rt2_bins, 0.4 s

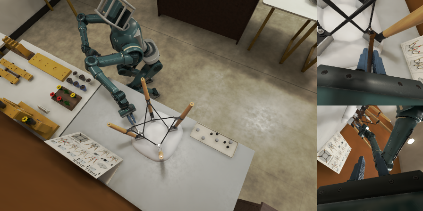R 331 112 906, -25 96 15, -76 -29 57, 28. L 222 694 862, -7 72 -69, 97 22 14, 12. Base. Camera 137 1137 2003, -10 -39 -91, -92 38 -6

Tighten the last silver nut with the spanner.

0 128 128 128 128 128 128 191 158 96 147 132 137 151 255 128 128 128
